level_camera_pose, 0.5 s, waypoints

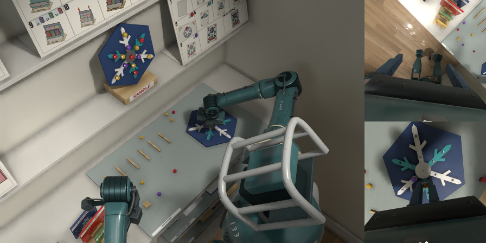R 116 1296 1043, 5 96 26, 97 1 -23, 15. L -155 966 423, 0 100 0, 27 0 96, 110. Base. Camera 1354, -1 77 64, 100 1 0
R529824511505596526597501477015 L461741356500600500527500596110 B500500500

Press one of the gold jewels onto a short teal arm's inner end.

R529825511505596526597501477000
